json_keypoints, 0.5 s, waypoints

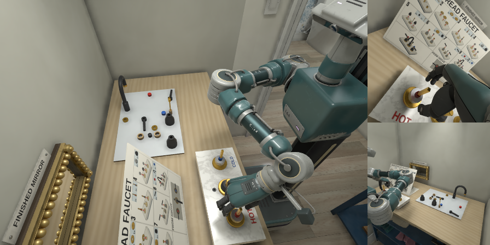R 397 282 118, 2 0 -100, 100 3 2, 55, tips 15 11 125, 24 82 125, 6 82 125, -10 41 66, -21 40 59. Base. Camera 566 456 717, -7 -67 -74, -99 12 -2
{"arm": {"points": [394.2, 281.7, 238.4, 359.2, 281.0, 117.6, 434.5, 283.0, 119.3], "thumb": [14.5, 11.4, 124.7], "index": [23.8, 81.8, 125.4], "middle": [5.9, 81.7, 124.8], "ring": [-9.7, 40.7, 66.2], "little": [-21.1, 39.5, 59.2]}, "base": [0.0, 0.0, 0.000]}

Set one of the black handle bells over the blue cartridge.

{"arm": {"points": [479.2, 112.8, 260.2, 442.9, 111.9, 139.8, 518.3, 114.0, 140.7], "thumb": [14.7, 11.4, 124.8], "index": [24.3, 81.5, 125.4], "middle": [5.9, 81.6, 124.8], "ring": [-9.8, 40.7, 65.7], "little": [-20.8, 39.6, 59.4]}}
